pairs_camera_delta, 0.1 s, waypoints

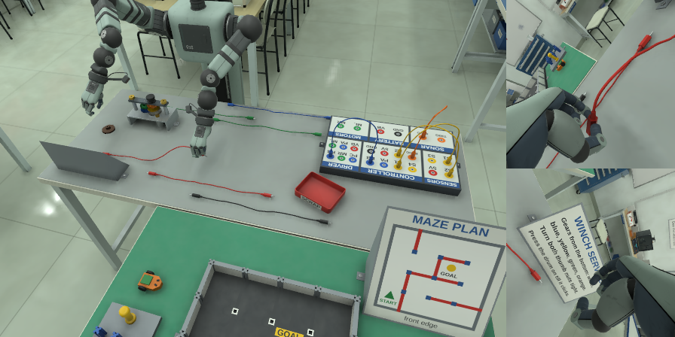R -585 -211 1263, -28 59 76, -27 71 -65, 14, tips 14 20 90, 14 58 91, 5 37 62, -9 34 55. L -192 -51 1246, 6 69 73, 34 -70 63, 2, tips 15 -28 90, 15 -48 91, 6 -38 53, -9 -36 47. Base. Camera 925, -5 -68 -73

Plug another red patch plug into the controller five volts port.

R: position x=-1 y=+0 z=+1 rotation rx=-0.2 ry=+0.5 rz=-0.3 grip=+1 thumb thumb_x=+0 thumb_y=+0 thumb_z=+0 index index_x=+0 index_y=+0 index_z=+0 middle middle_x=+0 middle_y=+0 middle_z=+0 ring ring_x=+0 ring_y=+0 ring_z=-1 | L: position x=-1 y=-1 z=+0 rotation rx=-0.1 ry=+0.1 rz=-0.1 grip=-2 thumb thumb_x=+0 thumb_y=-7 thumb_z=-3 index index_x=+1 index_y=+7 index_z=-4 middle middle_x=+0 middle_y=+0 middle_z=+0 ring ring_x=+0 ring_y=+0 ring_z=+0 | base forward=+1 left=+3 turn_left=+0.0
